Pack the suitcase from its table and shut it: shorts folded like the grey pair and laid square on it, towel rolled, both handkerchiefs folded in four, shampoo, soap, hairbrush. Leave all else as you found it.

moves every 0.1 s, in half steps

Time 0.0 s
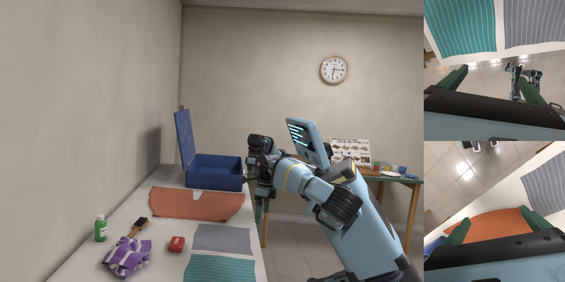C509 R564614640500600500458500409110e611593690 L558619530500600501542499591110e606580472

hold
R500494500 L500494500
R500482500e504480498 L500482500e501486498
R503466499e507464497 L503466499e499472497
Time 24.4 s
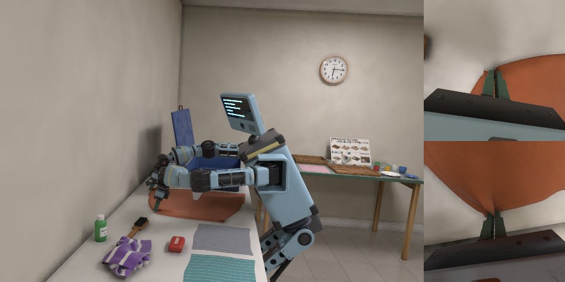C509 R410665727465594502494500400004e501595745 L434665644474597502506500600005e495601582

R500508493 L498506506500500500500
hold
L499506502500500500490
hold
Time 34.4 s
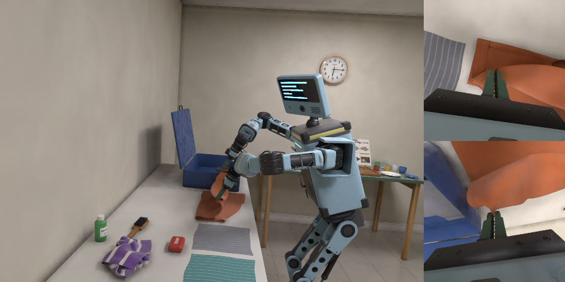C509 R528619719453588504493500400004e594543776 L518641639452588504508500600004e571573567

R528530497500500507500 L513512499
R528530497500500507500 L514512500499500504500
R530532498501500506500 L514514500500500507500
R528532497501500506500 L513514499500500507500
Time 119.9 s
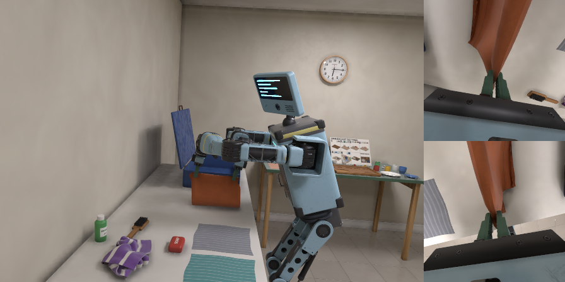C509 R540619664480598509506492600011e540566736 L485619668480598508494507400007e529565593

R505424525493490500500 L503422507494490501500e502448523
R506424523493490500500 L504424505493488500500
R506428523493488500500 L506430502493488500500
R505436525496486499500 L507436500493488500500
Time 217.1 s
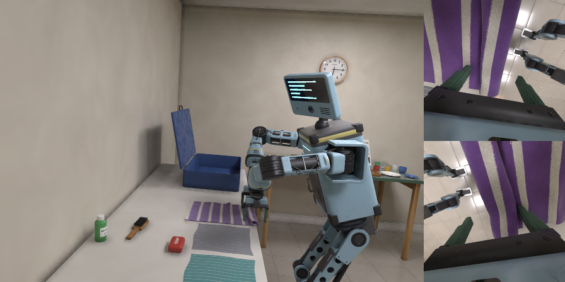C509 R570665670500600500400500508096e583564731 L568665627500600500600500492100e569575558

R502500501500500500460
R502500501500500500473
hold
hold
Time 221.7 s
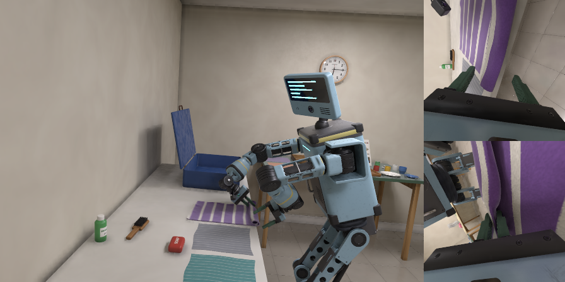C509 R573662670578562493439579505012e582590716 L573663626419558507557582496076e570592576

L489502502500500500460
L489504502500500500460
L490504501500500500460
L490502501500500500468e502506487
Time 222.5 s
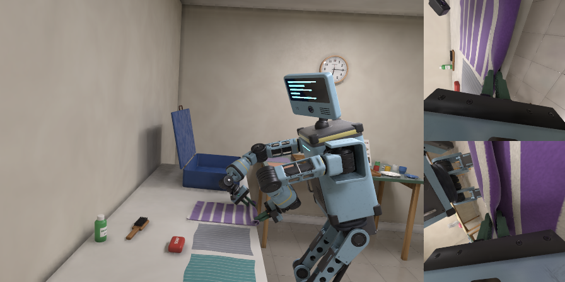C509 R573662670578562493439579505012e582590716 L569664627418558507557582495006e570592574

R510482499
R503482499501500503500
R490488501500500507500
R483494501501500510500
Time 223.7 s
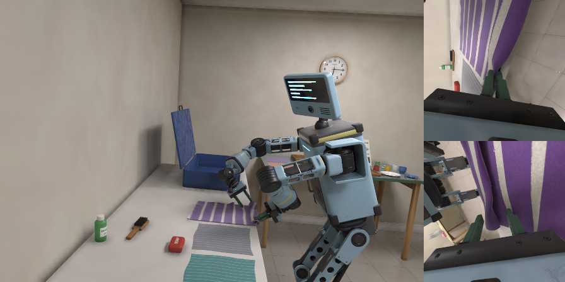C509 R563658671561579495421561506050e581581720 L569664627418558507557582495006e570592574

R482494502502500530500
R492490502503500531500
R498484499504500529500
R503478499503500528500e507448529
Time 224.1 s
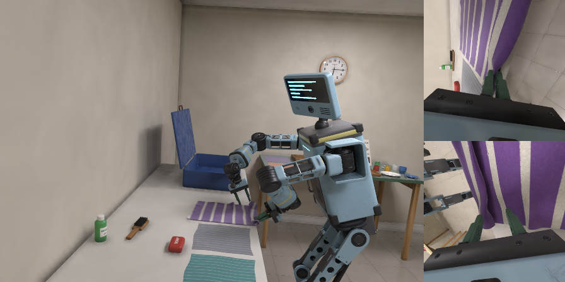C509 R560656672541591497409541507050e581573727 L569664627418558507557582495006e570592574

R506476499502500530500
R507480500502500530500
R511488498502500530500
R514492497502500533500
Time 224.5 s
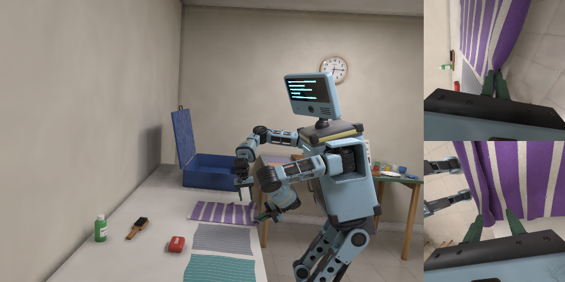C509 R562652671519598499402519508050e583562732 L569664627418558507557582495006e570592574

R516496498502500533500
R521500497504500534500
R527502496504500534500
R532502495503500536500e501488498
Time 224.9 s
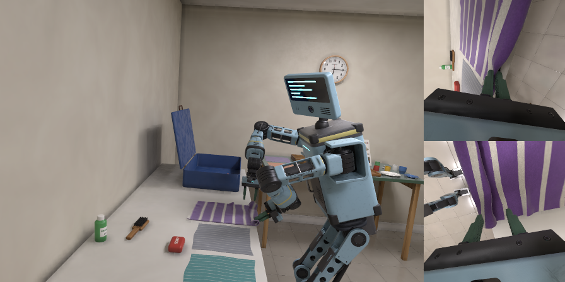C509 R567652671493600501401493508050e585555734 L569664627418558507557582495006e570592574

R532502495502500533500e499510504
R521500497501500520500
hold
hold
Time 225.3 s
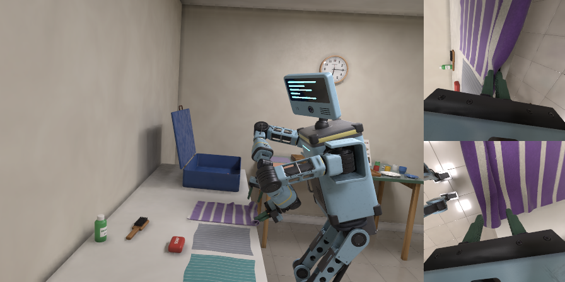C509 R572652670478597502403478508050e585557734 L569664627418557507557582495006e570592574

hold
R500502500500500500500
R502502501499500504540
R507506500501500513500
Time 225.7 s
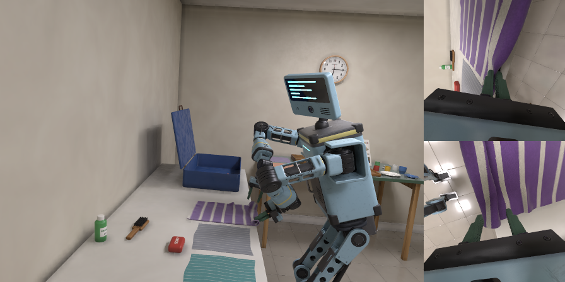C509 R572652670476597502403476508052e585557734 L569664627418558507557582495006e570592574

R510510499504500519500
R511510498503500524500
R508512498502500526500
R508514498501500527500
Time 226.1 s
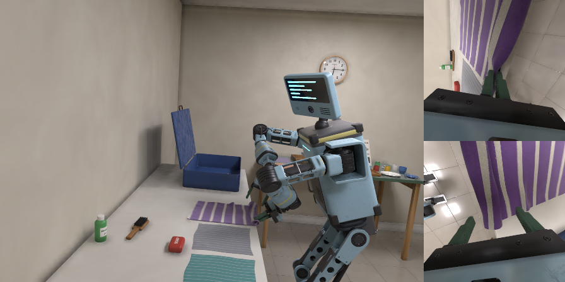C509 R574654670460592504409460507090e583561731 L569664627418558507557582495006e570592574

R506514499501500527500
R503514499503500528500e490534472
R502518501503500531500e490540464
R500522500504500534500
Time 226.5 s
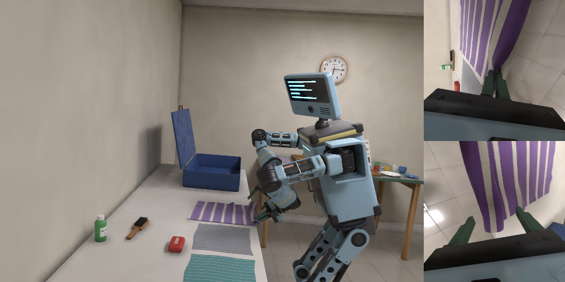C509 R574658670441581505419441506090e581570726 L569664627418558507557582495006e570592574

R500522500502500533500
R498518499502500530500
R498514499503500524500e493526452
R498514499502500518500e488500432
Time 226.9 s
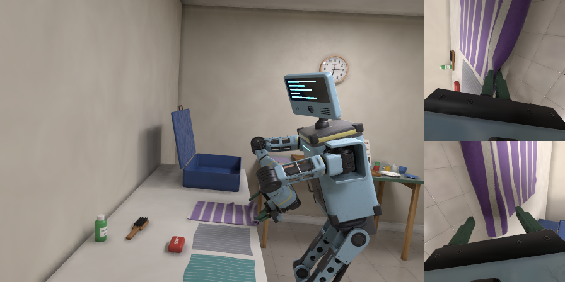C509 R574662670425566506434425505090e580579717 L569664627418558507557582495006e570592574

R494510498501500517500e490490433
R490504501501502513500e496498456
R491502499502502508500
hold
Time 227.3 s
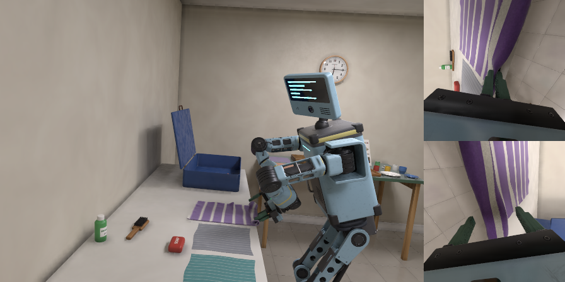C509 R572663670419558507442419505090e578579707 L570664627419558507557582495006e570592574

hold
hold
hold
hold
R499500502500500500460
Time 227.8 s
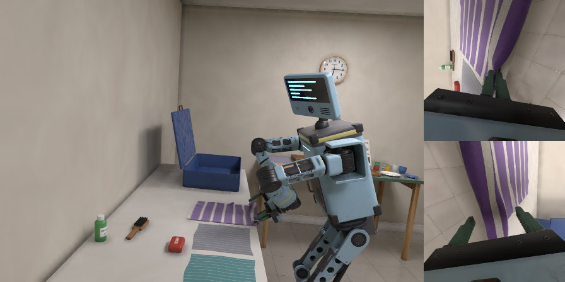C509 R572663670419558507442418505089e578579707 L569664627418558507557582495006e570592574

R499500502500500500460
R500500500500500500460
R500500500500500500460
R500500500500500500460
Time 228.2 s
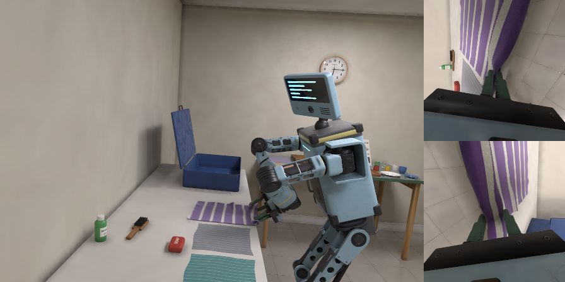C509 R572663670419558507443418505031e578579707 L569664627418558507557582495006e570592574

R500500500500500500490
R500500500500500500490
R500500500500500500490
R500500500500500500490
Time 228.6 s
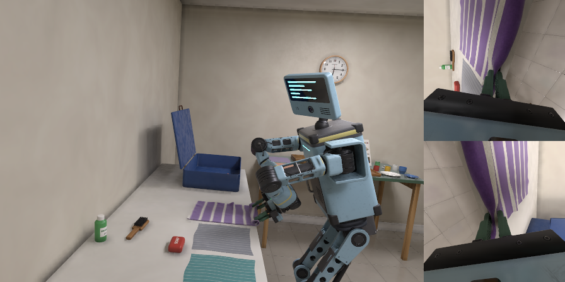C509 R572663670419558507443418505016e578579707 L569664627418558507557582495006e570592574

R500500500500500500492
R500500500500500500492
R500500500500500500493
R500500500500500500494
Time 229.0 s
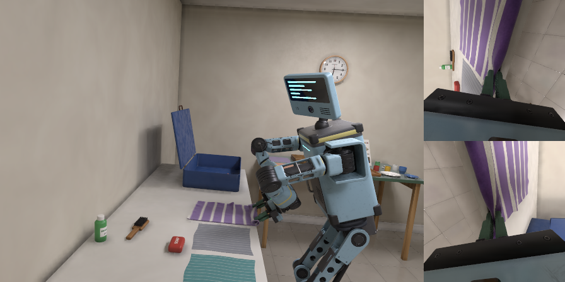C509 R572663670419558507442418505006e578579707 L569664627418558507557582495006e570592574

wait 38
R498500499
hold
hold
hold
hold
hold
R513494502500498493500 L513494499500500493500
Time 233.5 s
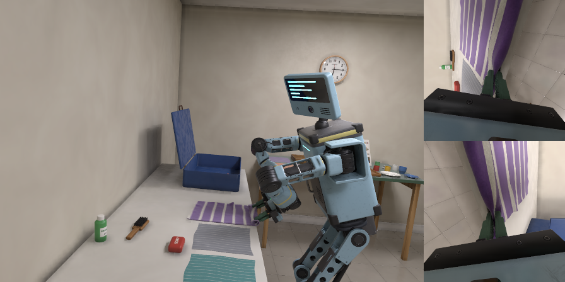C509 R572663670419558507442419505006e578579707 L570664627419558507558581495006e570592574

R529490500498498484500 L528488497498500484500
R537492498499500480500 L537492496499500480500
R539498495498500477500 L541498496498500477500
R541500496497500476500 L541500496498500474500
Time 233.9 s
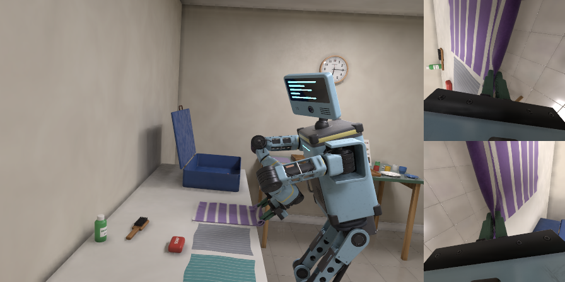C509 R579662669427568506432427505006e578576710 L577662626427568506568573495006e570591571

R540502498498500474500 L538500497498500474500e499490487
R531502497499500473500 L531502497499500473500e497484486
R521500497498500470490 L523500498497500472500e497480476
R509500501498500470500 L508500498497500469500e498476470
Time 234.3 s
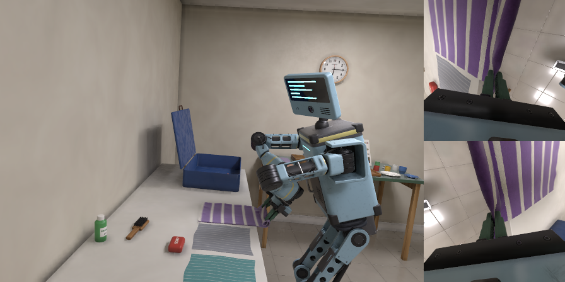C509 R586662669443582505419442506005e579572714 L584663625442582505581558493006e570589568

R499496502497500469500e508468549 L500496500497500469500
R494492501496500466500e514478565 L494492501498500467500
R491488503496500466500e518482567 L490488501498500467500
R486486503498500467500e519482558 L487486501499500466500
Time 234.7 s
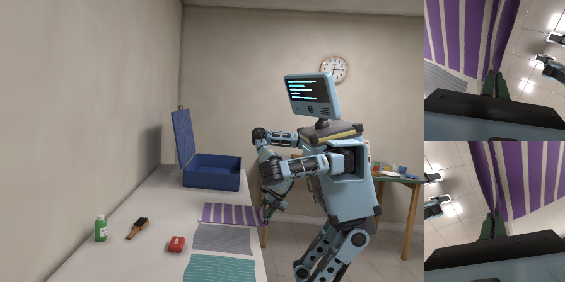C509 R585660669466594503406466507005e581566726 L583661625466594502594534492006e569581560

R487488501497500464500e515480542 L490486501497500464500
R487486501497500464500 L487486501497500464500
R488490504497500464500 L487492501497500464500
R486492503497500464500 L486490500497500464500
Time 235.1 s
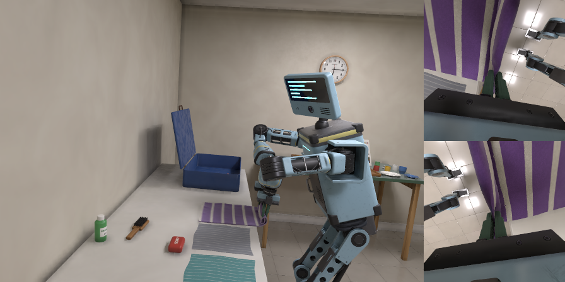C509 R582657669492600501401492508005e584561733 L580658626492600500599508492006e569576555

R486494503498500463500 L487492501498500463500
R486496503497500462500 L486494503500500461500
R484496502497502462500 L484496502498500463500e499504504
R485498504497500462500 L484496502497500462500e498508511
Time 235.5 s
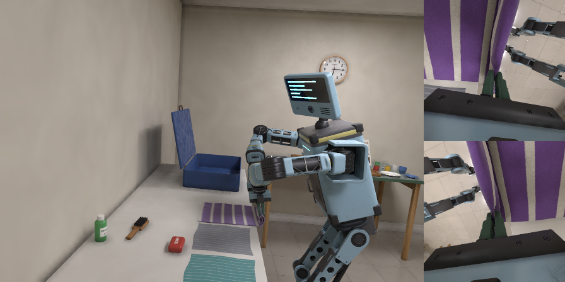C509 R579656670520598498402520508005e584563735 L576657626520598499598480492006e570575554

R486498503497500462500 L484496502497500462500e497516515
R486500503498500463500 L486500500497500462500
R484500502498500463500 L484500499496500463500
R486500503497500464500 L486500500497500464500
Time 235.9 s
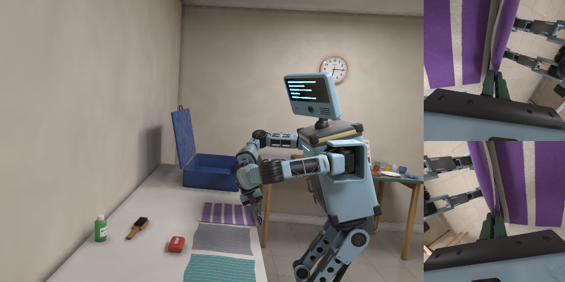C509 R576656670543590496410543508005e583570732 L573656626543590496590457493006e569580558

R488504504497500464500 L487504501497500464500
R486506503497500464500 L487506501496500466500
R486508503498498467500 L487508498498502467500
R489510502498498467500 L487510498498502467500
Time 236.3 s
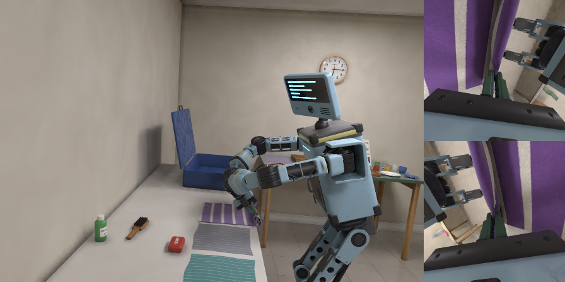C509 R572657670565576494424565506005e582580725 L570657627565576495576435494006e569587566

R491514503499500466500 L488514499498500467500
R489516502498500467500e498546431 L487516501498500467500
R489514502498500470500e500542428 L488514499497500469500
R493508503499500483500e502530453 L494508498498500482500
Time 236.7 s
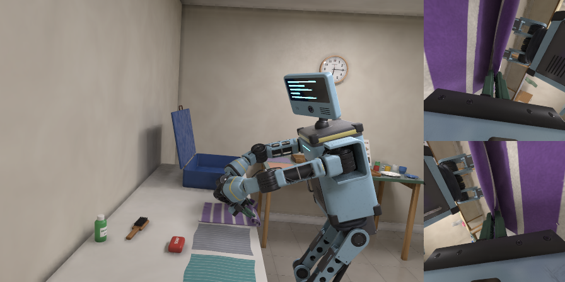C509 R570659670581558493442581505005e581590711 L567660627581558494558418495006e571596580

hold
hold
hold
hold
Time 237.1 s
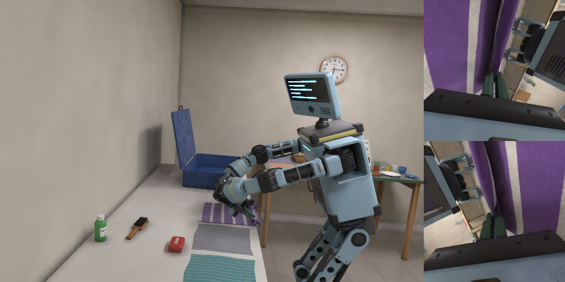C509 R570660670582556493444583504005e582591710 L567661627583556494556417495006e572597582

hold
R497504501502500508500 L498504499499500509500
R496508502502500518500 L496508499499500519500
R496510502503500521500 L494510498500500522500
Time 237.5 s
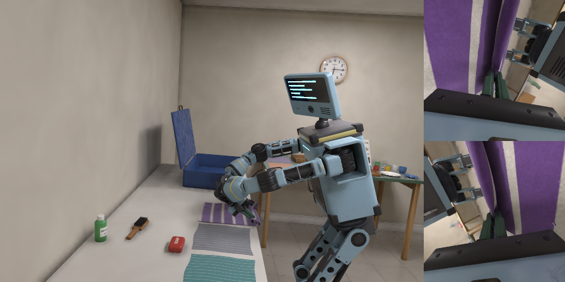C509 R569661670579561493439579505005e581589712 L567661627579561494561421495006e571596579

R494510501503500521500 L496510499500500522500e490478472
R494510501502500523500 L496510499502500523500e491476470
R494510501502500523500 L496510499502500523500
R496506502
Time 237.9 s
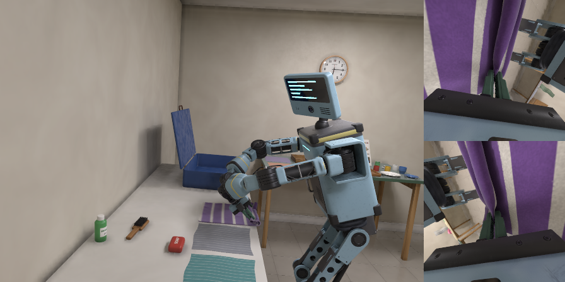C509 R569663670568573494427568506005e581584718 L566663627568573494573432494006e570591573

R499506502501500506500 L498506499
L498504499501500503500
L498504499
hold
hold
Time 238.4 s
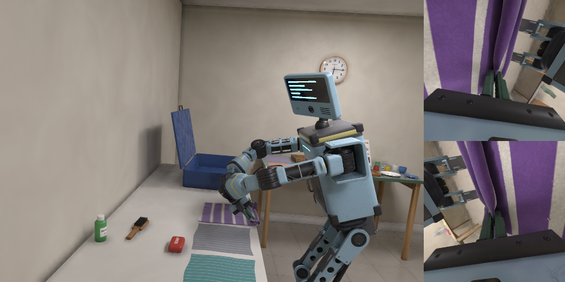C509 R569663670567574494427568506005e581584718 L566664627567574495573432494006e570591573

R491504503 L491504499
R483504503 L484504499
R479504503 L480504501
R478504504 L478504500
